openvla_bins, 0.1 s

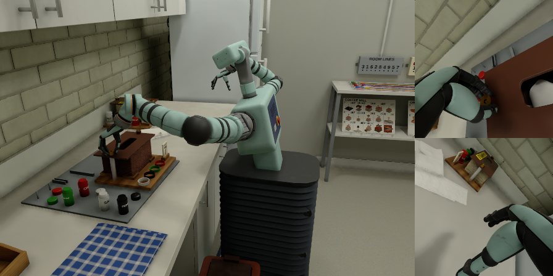R 79 -288 1876, 1 93 38, -95 -10 28, 81, tips 13 -10 103, 18 89 104, 3 90 105. L -354 51 1198, 3 93 37, 98 -9 16, 13, tips 15 -28 104, 20 -52 105, 5 -54 105. Base. Camera 640, -1 -93 -38

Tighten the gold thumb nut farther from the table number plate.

128 128 128 128 128 128 255 128 128 128 128 128 128 128 128 128 128 128 128 128 168 144 0 128 128 128 128 128 128 128 128 128 128 128 128
